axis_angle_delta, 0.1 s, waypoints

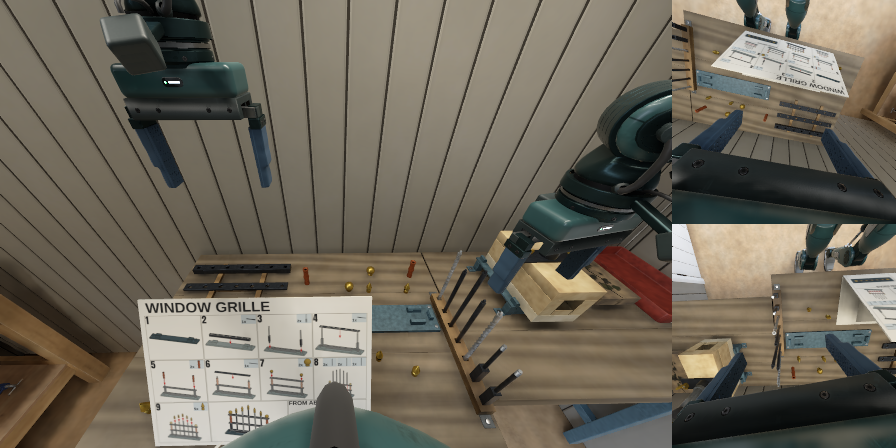R 330 -290 358, 0 -1 -100, -19 98 -1, 110. L 389 151 488, 0 0 -100, 0 100 0, 110. Base. Camera 117 -1 615, 80 0 -60, 0 -100 0

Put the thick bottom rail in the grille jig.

right position: 0.0 0.1 -0.1; rotation: 0.04 0.99 -0.14 0.5
left position: 0.0 0.0 0.0
base: 0.7 -1.1 0.3
